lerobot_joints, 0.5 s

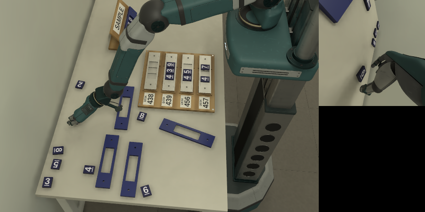R joints -16 93 67 -33 -56, 706 166 815, 56 -36 -75, 54 84 0, 44, tips 15 7 125, 15 87 126, 6 44 74. Torso joints 868. Base. Camera 294 917 1989, 5 -58 -81, -100 -10 0
{"j1.pos": -16.1, "j2.pos": 92.5, "j3.pos": 66.7, "j4.pos": -32.6, "j5.pos": -55.6, "grip.pos": 46, "thumb_x.pos": 15.0, "thumb_y.pos": 6.6, "thumb_z.pos": 124.6, "index_x.pos": 15.3, "index_y.pos": 87.3, "index_z.pos": 125.8, "middle_x.pos": 6.1, "middle_y.pos": 43.8, "middle_z.pos": 73.9, "t1.pos": 868.1, "forward.pos": 0.0, "left.pos": 0.0, "turn_left.pos": 0.0}

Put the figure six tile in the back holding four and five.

{"j1.pos": -16.1, "j2.pos": 94.7, "j3.pos": 64.5, "j4.pos": -32.9, "j5.pos": -56.1, "grip.pos": 30, "thumb_x.pos": 14.9, "thumb_y.pos": 17.6, "thumb_z.pos": 124.6, "index_x.pos": 15.3, "index_y.pos": 77.3, "index_z.pos": 125.8, "middle_x.pos": 5.8, "middle_y.pos": 43.9, "middle_z.pos": 73.6, "t1.pos": 868.1, "forward.pos": 0.0, "left.pos": 0.0, "turn_left.pos": 0.0}
